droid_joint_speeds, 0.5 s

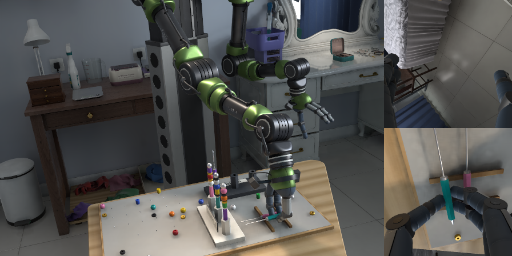R joints 4 39 45 -13 -55 -158, 714 -282 48, -15 3 -99, -92 37 16, 6, tips 0 -11 144, 12 11 147, -12 13 146. L joints 0 -18 119 -2 -100 -3, 438 224 68, 65 0 -76, -75 6 -65, 126, tips 0 75 145, 12 -74 147, -12 -74 147. Torso joints 641. Base. Camera 1346 -957 670, -77 52 -37, 59 81 -9

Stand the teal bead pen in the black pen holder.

[-0.46, -0.68, 0.96, -0.97, -0.13, -0.24, 1.00, 0.000, 0.000, 0.000, 0.000, 0.000, 0.000, 0.000, 0.000, 0.000, 0.00, 0.00, 0.00, 0.00, 0.00, 0.00, 0.00, 0.000, 0.000, 0.000, 0.000, 0.000, 0.000, 0.000, 0.000, 0.000, 0.000, 0.000, 0.000, 0.000]
